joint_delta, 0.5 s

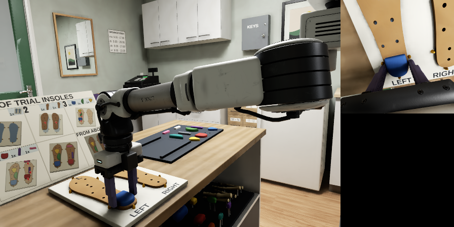R joints -101 98 97 105 84 81 -4, 562 371 36, -1 0 -100, 1 -100 0, 55. Torso joints 604. Base. Camera 137 709 327, 61 -77 -18, -79 -61 -5

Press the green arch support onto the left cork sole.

R505517482511481513485504 B500500500
